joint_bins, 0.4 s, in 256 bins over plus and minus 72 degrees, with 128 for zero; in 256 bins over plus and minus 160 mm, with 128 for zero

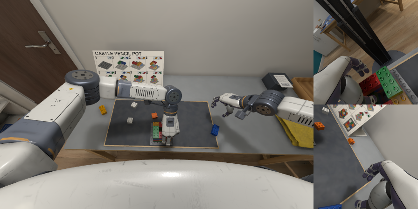R joints 77 86 -108 121 60 -28 17, 426 -337 142, 0 0 -100, 87 49 0, 55, tips 14 12 125, 24 81 126, 6 82 125, -10 40 66, -22 39 59. L joints 71 5 -104 88 108 -81 -102, 316 -49 97, -1 2 -100, 100 -2 -1, 55, tips 15 -12 124, 25 -82 125, 6 -82 125, -10 -41 59, -22 -40 54. Torso joints 759. Base. Head -1 58. Camera 119 -1 696, 53 -1 -85, -2 -100 0

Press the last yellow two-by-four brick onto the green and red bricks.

128 128 128 128 127 128 128 146 128 128 128 128 128 128 128 128 128 128 128 128 128 128 128 131 152 131 142 130 141 145 143 128 127 128 128 129 128 128 129 128 128 129 129 129 129 132 129 128 128 128 128 128
